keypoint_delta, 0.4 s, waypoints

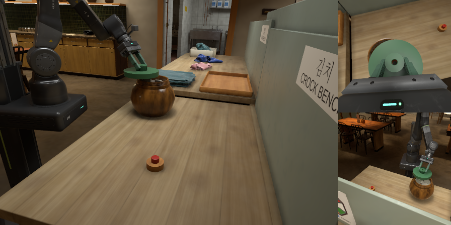R -125 200 1035, 57 78 -26, -42 0 -91, 51. Camera 435, 1 39 92, 100 -4 0

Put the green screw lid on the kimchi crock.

R511499502496500491504500509
